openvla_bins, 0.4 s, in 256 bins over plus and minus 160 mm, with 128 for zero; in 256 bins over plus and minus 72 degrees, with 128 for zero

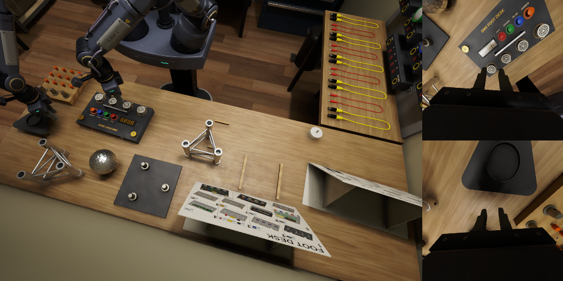R -702 -117 892, -3 40 92, -46 -82 34, 26. L -367 -173 802, -3 40 92, -46 -82 34, 27. Base. Camera 858, 3 -40 -92

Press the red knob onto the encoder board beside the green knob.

done
